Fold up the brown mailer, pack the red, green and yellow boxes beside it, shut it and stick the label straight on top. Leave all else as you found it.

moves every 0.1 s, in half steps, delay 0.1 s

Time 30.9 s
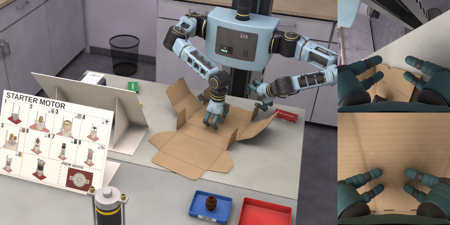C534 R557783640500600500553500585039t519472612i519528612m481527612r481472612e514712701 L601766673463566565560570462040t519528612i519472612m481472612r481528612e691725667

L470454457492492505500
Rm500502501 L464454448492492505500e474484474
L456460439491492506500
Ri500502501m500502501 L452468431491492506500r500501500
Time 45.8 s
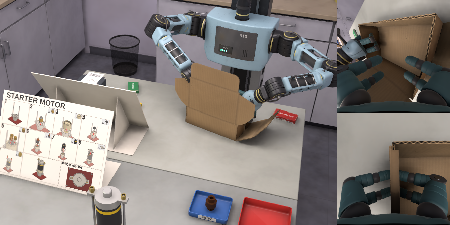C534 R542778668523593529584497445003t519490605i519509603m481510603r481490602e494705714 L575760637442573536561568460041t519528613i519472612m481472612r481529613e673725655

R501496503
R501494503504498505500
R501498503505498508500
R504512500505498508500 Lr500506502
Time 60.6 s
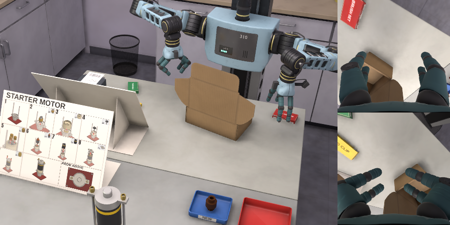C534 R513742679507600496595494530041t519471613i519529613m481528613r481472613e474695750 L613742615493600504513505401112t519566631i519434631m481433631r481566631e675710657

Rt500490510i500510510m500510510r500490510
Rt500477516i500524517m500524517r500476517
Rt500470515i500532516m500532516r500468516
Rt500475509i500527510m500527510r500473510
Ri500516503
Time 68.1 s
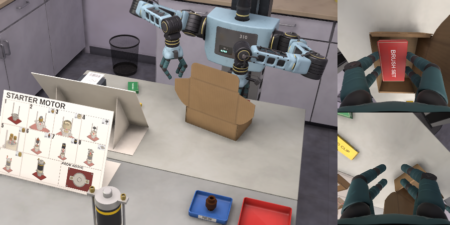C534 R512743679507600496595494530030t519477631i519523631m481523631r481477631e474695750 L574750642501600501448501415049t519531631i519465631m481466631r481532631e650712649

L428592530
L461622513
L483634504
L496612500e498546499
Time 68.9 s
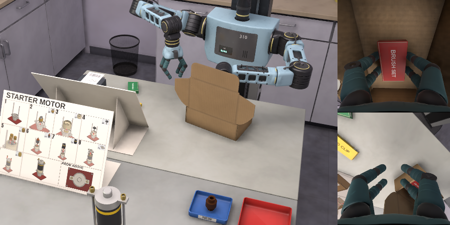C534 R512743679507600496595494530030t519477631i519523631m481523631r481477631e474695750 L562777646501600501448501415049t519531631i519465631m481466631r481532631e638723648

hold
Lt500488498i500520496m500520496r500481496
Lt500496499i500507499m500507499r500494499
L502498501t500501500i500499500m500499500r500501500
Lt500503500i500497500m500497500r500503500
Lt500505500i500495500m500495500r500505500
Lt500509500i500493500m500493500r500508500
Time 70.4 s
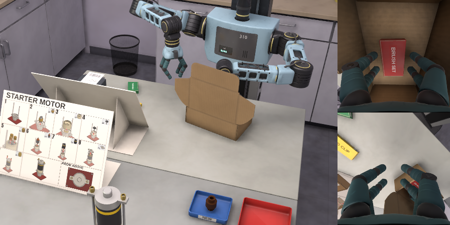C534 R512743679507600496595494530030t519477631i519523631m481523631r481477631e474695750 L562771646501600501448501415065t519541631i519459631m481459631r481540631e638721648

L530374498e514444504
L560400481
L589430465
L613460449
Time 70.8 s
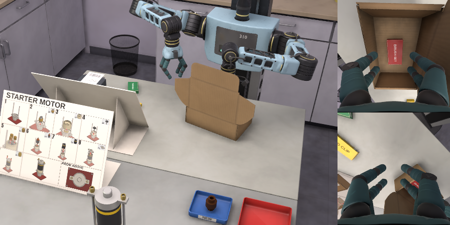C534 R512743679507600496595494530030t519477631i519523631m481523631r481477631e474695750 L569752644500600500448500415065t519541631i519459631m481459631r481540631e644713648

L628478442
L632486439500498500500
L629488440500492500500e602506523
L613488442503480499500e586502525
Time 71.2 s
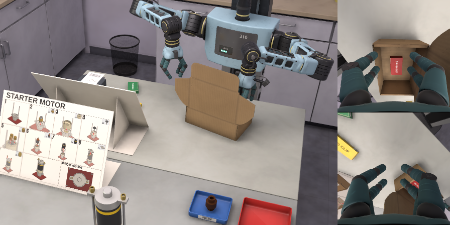C534 R513743679507600496595494530030t519477631i519523631m481523631r481477631e474695750 L588749635499600500448500414065t519541631i519459631m481459631r481540631e661714651

L597486446504466500500
L576486451504456500500
L561484456503452502500
L551484461503452502500
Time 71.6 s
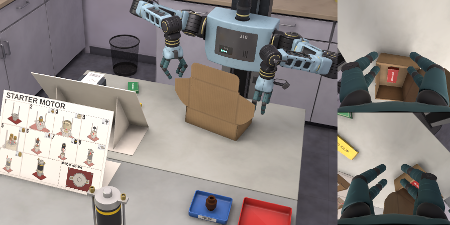C534 R513743679507600496595494530030t519477631i519523631m481523631r481477631e474695750 L601747627498600503466502406065t519541631i519459631m481459631r481540631e670714654

L545486463503452502500
L542486465505452503500
L542486465505450503500
L542484465505450503500
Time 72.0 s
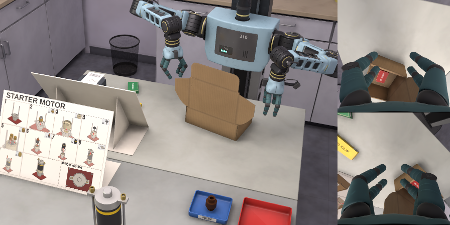C534 R513743679507600496595494530030t519477631i519523631m481523631r481477631e474695750 L607745622496600504489504401065t519541631i519459631m481459631r481540631e673714655

L539486468503454502500
L531488477503466502500
hold
L507496497500492500500
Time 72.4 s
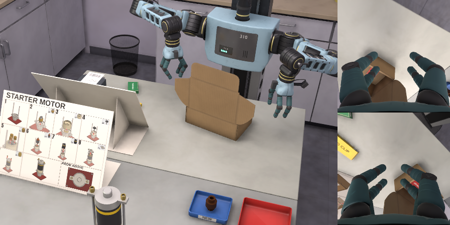C534 R513742679507600496595494530030t519477631i519523631m481523631r481477631e474695750 L613743617493600505512506401065t519541631i519459631m481459631r481540631e675714656

hold
hold
hold
R468506501499486502500t500489500i500512500m500512500r500488500
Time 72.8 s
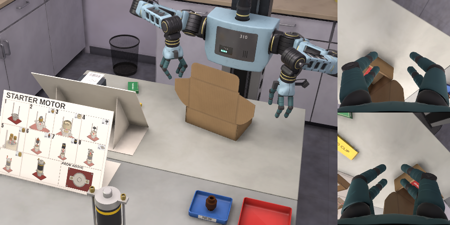C534 R513743679507600496595494530030t519477631i519523631m481523631r481477631e474695750 L614743616493600505514506401065t519541631i519459631m481459631r481540631e675714656

R437512498500474504500t500477500i500524500m500524500r500476500
R410518497500462504500t500476500i500525500m500525500r500475500
R398520496501458506500
R393520496501458506500
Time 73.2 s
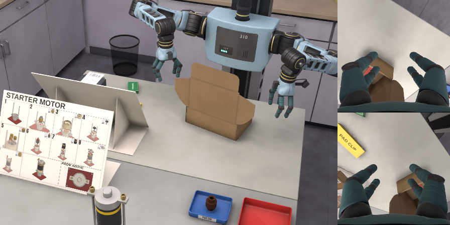C534 R501745678506600497589496545077t519453632i519546632m481546632r481454631e473699752 L613743616493600505514506401065t519541631i519459631m481459631r481540631e675714656

R393520496500458507500
R393518496500458507500
R395520497500456507500
R393520496500456507500
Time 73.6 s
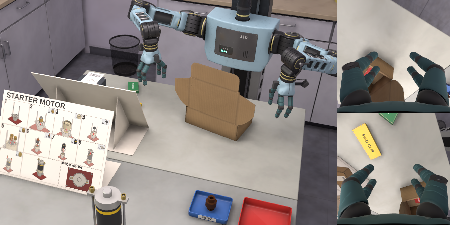C534 R485748677504600499577498564082t519451631i519549631m481549631r481451631e471702753 L613743616493600505514506401065t519541631i519459631m481459631r481540631e675714656

R395520497500456507500
R393520496500458507500e500506493
R400518497500460507500
R426514497500470507500
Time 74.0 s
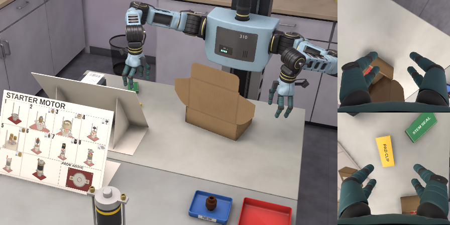C534 R468751676502600500560499580082t519451631i519549631m481549631r481451631e471704753 L613743616493600505514506401065t519541631i519459631m481459631r481540631e675714656

hold
R483502501
hold
hold
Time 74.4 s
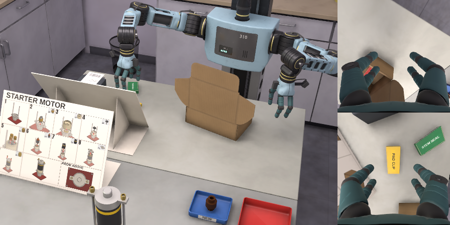C534 R463752676500600500553500585082t519451631i519549631m481549631r481451631e471704752 L613743616493600505514506401065t519541631i519459631m481459631r481540631e675714656

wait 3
R502498501
hold
R503498499
hold
R502498501
hold
hold
R503540502t500504500i500495500m500496500r500505500
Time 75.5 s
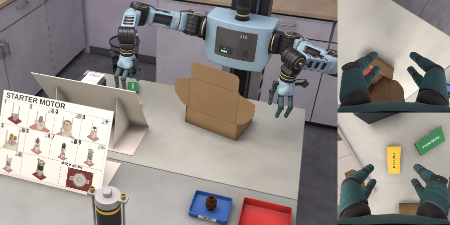C534 R463752675500600500553500585082t519451631i519549631m481549631r481451631e471704752 L613743616493600505514506401065t519541631i519459631m481459631r481540631e675714656

R504580500
R504610500t500504500r500505500
R502612501t500504500i500495500m500496500r500505500
R502598501t500504500i500495500m500496500r500505500
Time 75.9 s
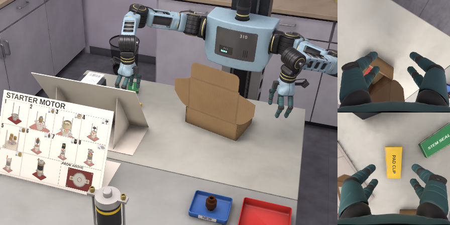C534 R463766675500600500553500585073t519456631i519544631m481546631r481456631e470709752 L613743616493600505514506401065t519541631i519459631m481459631r481540631e675714656

R501578503t500504500m500496500r500505500
R503556502t500504500i500495500m500496500r500505500
R503538502t500504500i500495500m500496500r500505500
Rt500505500i500495500m500496500r500505500
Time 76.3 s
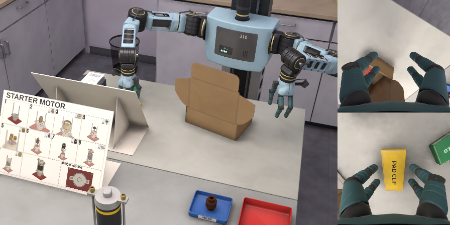C534 R463776675500600500553500585064t519460631i519540631m481542631r481461631e469712752 L613743616493600505514506401065t519541631i519459631m481459631r481540631e675714656

R501510503t500505500i500495500m500495500r500505500
Rt500505500i500495500r500505500
Rt500505500i500495500m500495500r500505500
Rt500505500i500495500m500495500r500505500
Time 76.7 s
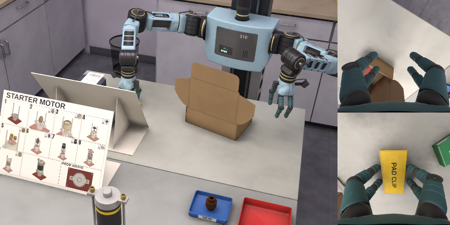C534 R463778675500600500553500585053t519466631i519534631m481537631r481466631e469713752 L613743616493600505514506401065t519541631i519459631m481459631r481540631e675714656

Rt500505500i500495500m500495500r500505500
Rt500505500i500499500m500495500r500505500
R502494501t500500499m500495500r500499500
R502480501t500504499i500494499m500495499r500505499
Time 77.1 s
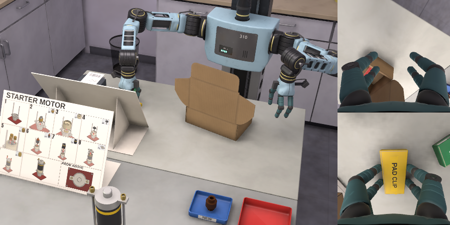C534 R463778675500600500553500585047t519470632i519533631m481533632r481470631e469713752 L613743616493600505514506401065t519541631i519459631m481459631r481540631e675714656

R502462501t500510498i500483497m500485497r500515497
R501430503t500517496i500475493m500477494r500525493
R501408503t500518495i500473492m500475492r500526492e507466497
R501420503
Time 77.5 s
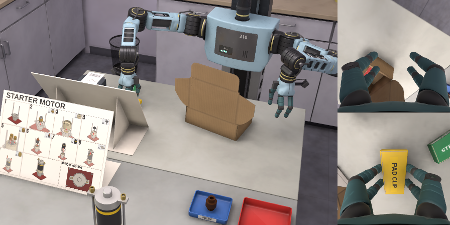C534 R463772675500600500553501585044t519471631i519531631m481531631r481471631e469712752 L613743616493600505514506401065t519541631i519459631m481459631r481540631e675714656

R502450501501500498500t500516496m500475493
R502478501
hold
hold
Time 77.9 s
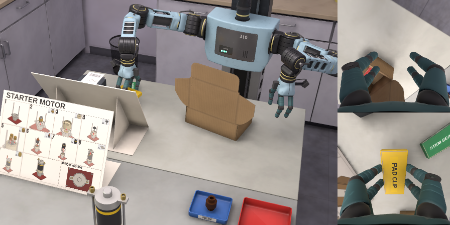C534 R463763675500600500553500584043t519471631i519531631m481531631r481471631e470708752 L613743616493600505514506401065t519541631i519459631m481459631r481540631e675714656

hold
R528462504
R558428506
R594414508
R620426513 L503500502
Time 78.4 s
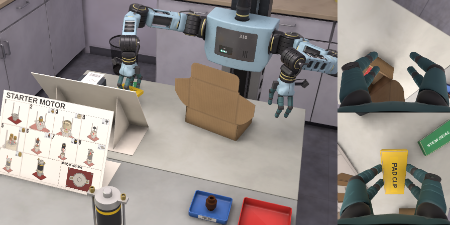C534 R466759675500600500553500584043t519471631i519531631m481531631r481471631e470706752 L613743616493600505514506401065t519541631i519459631m481459631r481540631e675714656

R638448515
R645464515
R651476513e516470475
R653482510
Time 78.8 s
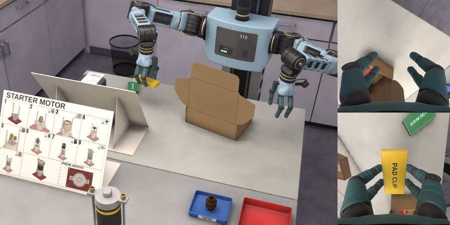C534 R489749677499600499553501584043t519471631i519531631m481531631r481472631e472701751 L614743616493600505514506401065t519541631i519459631m481459631r481540631e675714656

R654488497
R653494484501498498500
R650500470
R648506462
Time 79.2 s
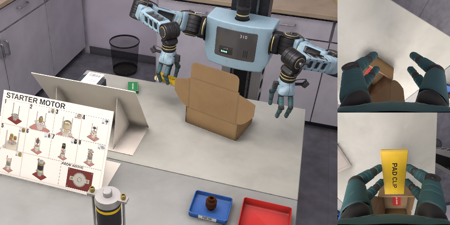C534 R512747676499600500553501585043t519471631i519531631m481531631r481472631e477696742 L614743616493600505514506401065t519541631i519459631m481459631r481540631e675714656

R646506451e569472399
R640508440
R635508427
R628510418
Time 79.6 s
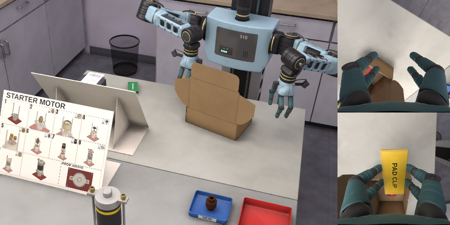C534 R531748670499600500553500585043t519471631i519531631m481531631r481472631e485693730 L614743616493600505514506401065t519541631i519459631m481459631r481540631e675714656

R624510411
R619516410
R605536418
R588564430
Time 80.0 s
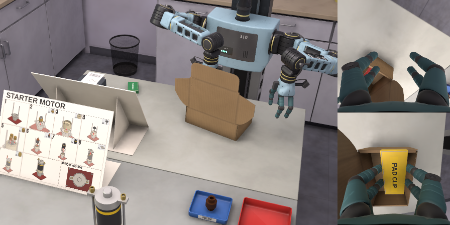C534 R553750654499600501553499585043t519471631i519531631m481531631r481472631e506694711 L614743616493600505514506401065t519541631i519459631m481459631r481540631e675714656

R556600450
R527620470
R506610487
R499580497
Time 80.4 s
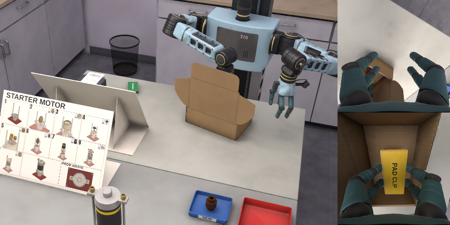C534 R562762647500600501553499585043t519471631i519531631m481531631r481472631e513700705 L614743616493600505514506401065t519541631i519459631m481459631r481540631e675714656

R499546502
hold
hold
hold
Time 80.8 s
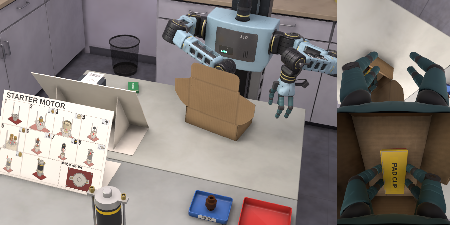C534 R562772646500600500553500585043t519471631i519531631m481531631r481472631e513704703 L614743616493600505514506401065t519541631i519459631m481459631r481540631e675714656

hold
hold
hold
R498498503
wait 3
Rt500511497i500479494m500481495r500518495
R498498503t500504499i500493499m500493499r500506499
Rt500499500i500501500m500501500r500499500
Rt500497500i500503500m500503500r500497500
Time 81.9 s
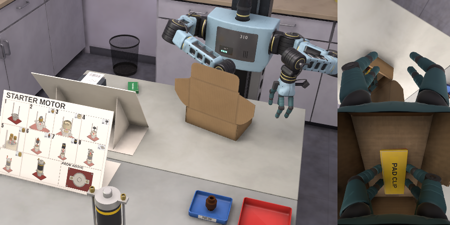C534 R562773646500600500553500585045t519470631i519531631m481532631r481470631e512705704 L614743616493600505514506401065t519541631i519459631m481459631r481540631e675714656

R499498502t500496500i500505500m500505500r500496500
Rt500483500i500517500m500517500r500482500
Rt500481500i500518500m500517500r500481500
Rt500486500i500513500m500512500r500485500
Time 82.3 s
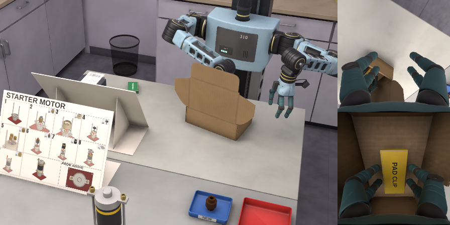C534 R562772646500600500553500585073t519456631i519545632m481545632r481457631e512704704 L614743616493600505514506401065t519541631i519459631m481459631r481540631e675714656

Rt500495500i500505500r500493500
Rr500498500
R498496503
R500484504
R500466504
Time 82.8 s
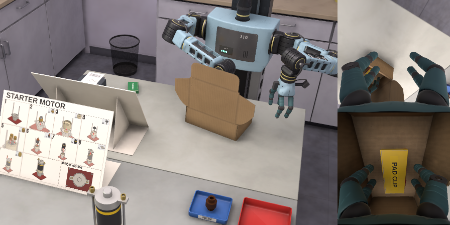C534 R562772646500600500553500585083t519451631i519550632m481549631r481451631e512704704 L614743616493600505514506401065t519541631i519459631m481459631r481540631e675714656

R501432506
R500400512
R487386525500502500500
R464394541500504500500
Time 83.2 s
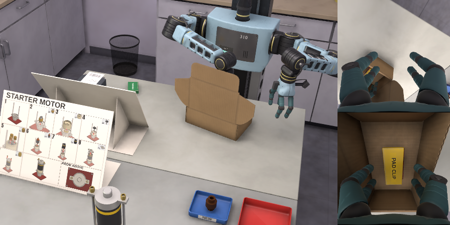C534 R562760647500600500553500585083t519451631i519550632m481549631r481451631e512699706 L614743616493600505514506401065t519541631i519459631m481459631r481540631e675714656

R435424561500506500500e435454553
R411454576500508500500e414464568
R396476588503510499500
R390486591503510499500
